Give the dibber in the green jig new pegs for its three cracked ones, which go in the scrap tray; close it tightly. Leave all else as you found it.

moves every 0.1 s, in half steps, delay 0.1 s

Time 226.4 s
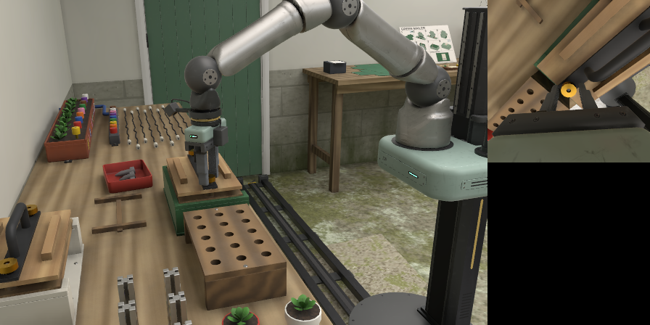C520 R480599495500600500519500598039e555509537

R500500500500456500500
R500500500500486500484
hold
R500500500
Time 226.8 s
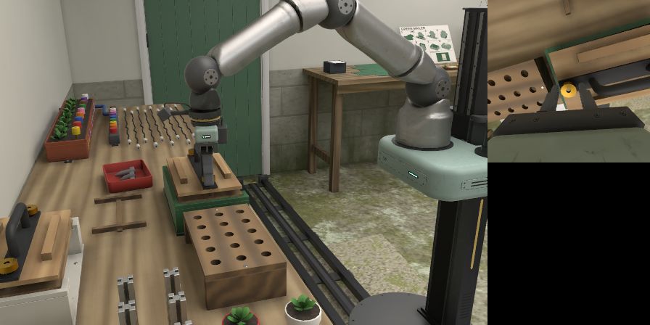C520 R480599495500600500491500600027e554510538

hold
R500500500500506500500
R500500500500532500495
R500500500500562500500
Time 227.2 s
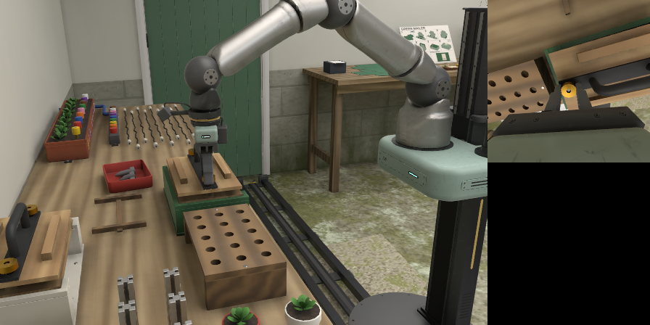C520 R480599495500600500497500600027e554510538

R500500500500588500500
R500500500500608500500e516498472
R500500500500616500500
R500500500500616500500
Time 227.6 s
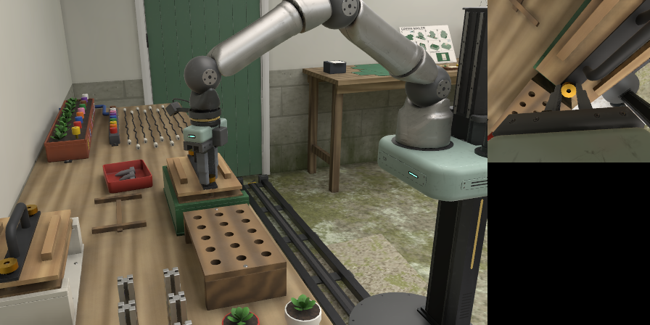C520 R480599495500600500563500577027e557509532

R500500500500616500500
R500500500500616500500
R500500500500618500500
R500500500500618500500e516508469
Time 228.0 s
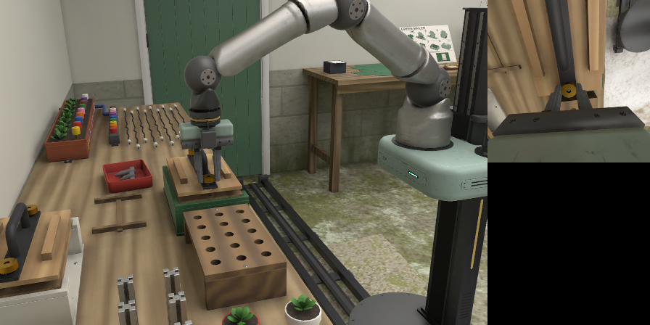C520 R480599495500600500599500511027e559510529

R500500500502616499500
R500500500502616499500
R498500501500616500500
R498500501500616500500
